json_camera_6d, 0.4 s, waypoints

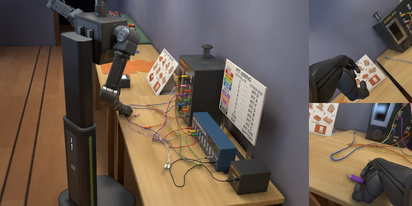R -192 74 2189, -12 57 81, 99 -2 16, 13, tips 14 22 91, 14 57 92, 6 36 62, -8 34 55, -18 33 51. L -251 -391 2339, 28 84 47, -93 35 -7, 13, tips 14 -22 90, 14 -58 92, 5 -37 62, -8 -34 55, -18 -33 50. Base. Camera 994, 5 -91 -42
{"right": {"position": [-0.192, 0.074, 2.189], "rotation": [-0.110, -0.820, 0.562, 0.986, -0.020, 0.164], "gripper": 0.013, "thumb": [0.014, 0.022, 0.091], "index": [0.014, 0.057, 0.092], "middle": [0.006, 0.036, 0.062], "ring": [-0.008, 0.034, 0.055], "little": [-0.018, 0.033, 0.051]}, "left": {"position": [-0.251, -0.391, 2.339], "rotation": [0.225, 0.419, -0.880, -0.934, 0.350, -0.073], "gripper": 0.013, "thumb": [0.014, -0.022, 0.090], "index": [0.014, -0.058, 0.092], "middle": [0.005, -0.037, 0.062], "ring": [-0.008, -0.034, 0.055], "little": [-0.018, -0.033, 0.050]}, "base": [0.000, 0.000, 0.000]}

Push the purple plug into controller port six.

{"right": {"position": [-0.191, 0.074, 2.189], "rotation": [-0.110, -0.819, 0.563, 0.986, -0.020, 0.164], "gripper": 0.005, "thumb": [0.014, 0.026, 0.091], "index": [0.014, 0.052, 0.092], "middle": [0.006, 0.036, 0.063], "ring": [-0.008, 0.034, 0.056], "little": [-0.018, 0.033, 0.051]}, "left": {"position": [-0.251, -0.391, 2.339], "rotation": [0.225, 0.418, -0.880, -0.934, 0.350, -0.073], "gripper": 0.013, "thumb": [0.014, -0.021, 0.090], "index": [0.014, -0.058, 0.092], "middle": [0.005, -0.036, 0.062], "ring": [-0.008, -0.034, 0.055], "little": [-0.018, -0.033, 0.050]}, "base": [0.000, 0.000, 0.000]}
